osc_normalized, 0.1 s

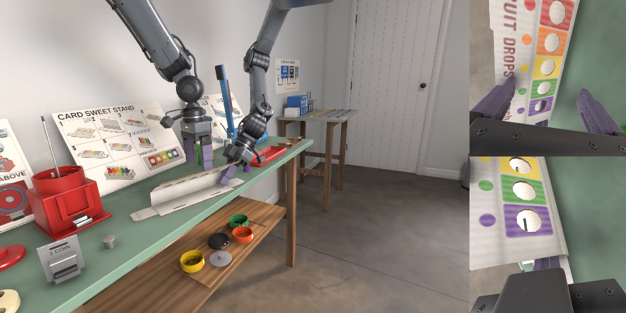R 242 95 871, 41 51 -75, 78 -63 0, 0. L 288 166 957, 0 1 -100, 80 -60 -1, 94. Base. Camera -29 788 1176, 30 -91 -29, -95 -29 -6

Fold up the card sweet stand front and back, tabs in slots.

[0.000, 0.000, 0.000, 0.000, 0.000, 0.000, 0.99, -0.013, 0.017, -0.052, -0.026, -0.037, -0.003, -1.00, 0.000, 0.000, 0.000]
